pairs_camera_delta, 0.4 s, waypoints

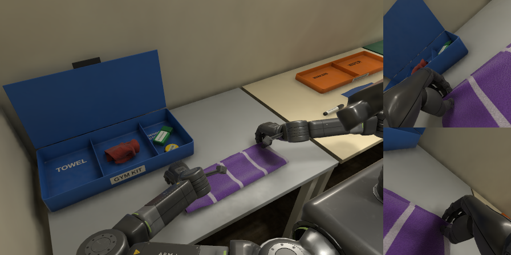R 290 66 1092, -6 63 77, -40 -72 56, 13, tips 15 34 124, 21 61 126, 4 62 125, -13 64 123, -28 65 110. L -36 200 941, -7 64 77, 44 71 -55, 13, tips 15 -33 124, 21 -59 125, 4 -62 126, -13 -61 122, -28 -63 110. Base. Camera 777, -3 -77 -64

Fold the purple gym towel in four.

R: position x=-3 y=-4 z=+3 rotation rx=+0.0 ry=+0.0 rz=+0.0 grip=+18 thumb thumb_x=+1 thumb_y=-14 thumb_z=+1 index index_x=+0 index_y=+6 index_z=+0 middle middle_x=+0 middle_y=+6 middle_z=+0 ring ring_x=+0 ring_y=+5 ring_z=-2 little little_x=+1 little_y=+6 little_z=-1 | L: position x=-3 y=-5 z=+3 rotation rx=+0.0 ry=+0.1 rz=+0.0 grip=+19 thumb thumb_x=+1 thumb_y=+13 thumb_z=+0 index index_x=+0 index_y=-10 index_z=+0 middle middle_x=+0 middle_y=-6 middle_z=-1 ring ring_x=+0 ring_y=-8 ring_z=-1 little little_x=+1 little_y=-8 little_z=-1 | base forward=+0 left=+0 turn_left=+0.0
